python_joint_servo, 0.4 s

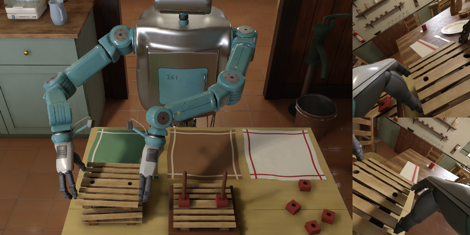R joints 63 51 -38 88 58 -70 33, 631 -336 905, 2 23 -97, 100 -9 0, 96, tips 15 -10 123, 22 102 126, 4 101 125. L joints 95 -11 -87 51 52 -65 76, 641 -134 904, 0 -23 -97, -100 -4 1, 86, tips 7 2 125, 17 -98 126, 4 -100 126. Torso joints 228. Base. Camera 1398 -28 1779, -78 0 -62, 0 100 0
right.servo_j([1.101, 0.892, -0.663, 1.542, 1.014, -1.220, 0.568])
right.gripper.move(0.096)
right.move_thumb(0.015, -0.010, 0.123)
right.move_index(0.022, 0.102, 0.126)
right.move_middle(0.004, 0.101, 0.125)
left.servo_j([1.664, -0.196, -1.513, 0.889, 0.910, -1.133, 1.325])
left.gripper.move(0.086)
left.move_thumb(0.007, 0.002, 0.125)
left.move_index(0.017, -0.098, 0.126)
left.move_middle(0.004, -0.100, 0.126)
torso.move(0.228)
base.move(0.000, 0.000, 0.000)

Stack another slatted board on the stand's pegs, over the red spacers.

right.servo_j([1.173, 0.872, -0.657, 1.555, 1.032, -1.301, 0.586])
right.gripper.move(0.093)
right.move_thumb(0.026, -0.007, 0.125)
right.move_index(0.026, 0.101, 0.126)
right.move_middle(0.004, 0.102, 0.125)
left.servo_j([1.715, -0.187, -1.466, 0.919, 0.943, -1.177, 1.297])
left.gripper.move(0.081)
left.move_thumb(0.015, 0.001, 0.126)
left.move_index(0.021, -0.097, 0.126)
left.move_middle(0.004, -0.098, 0.126)
